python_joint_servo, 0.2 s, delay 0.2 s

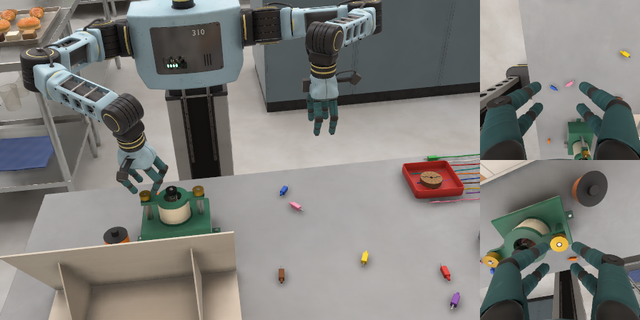R joints 98 29 -101 80 -73 89 -24, 503 -119 162, -17 5 -99, -29 -96 0, 33, tips 18 -24 131, 19 25 131, -19 24 131, -19 -25 131. L joints 112 75 -99 114 -80 99 39, 414 326 236, 0 0 -100, 100 0 0, 54, tips 19 35 131, 19 -35 131, -19 -35 131, -19 34 131. Torso joints 685. Base. Camera 1477 76 885, -82 3 -57, 8 99 -6
right.servo_j([1.718, 0.509, -1.759, 1.405, -1.269, 1.548, -0.413])
right.gripper.move(0.033)
right.move_thumb(0.018, -0.024, 0.131)
right.move_index(0.019, 0.025, 0.131)
right.move_middle(-0.019, 0.024, 0.131)
right.move_ring(-0.019, -0.025, 0.131)
left.servo_j([1.952, 1.314, -1.723, 1.996, -1.393, 1.727, 0.689])
left.gripper.move(0.054)
left.move_thumb(0.019, 0.035, 0.131)
left.move_index(0.019, -0.035, 0.131)
left.move_middle(-0.019, -0.035, 0.131)
left.move_ring(-0.019, 0.034, 0.131)
torso.move(0.685)
base.move(0.000, 0.000, 0.000)

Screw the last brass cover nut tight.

right.servo_j([1.729, 0.468, -1.767, 1.411, -1.393, 1.640, -1.445])
right.gripper.move(0.032)
right.move_index(0.019, 0.024, 0.131)
right.move_middle(-0.019, 0.025, 0.131)
left.move_ring(-0.019, 0.035, 0.131)
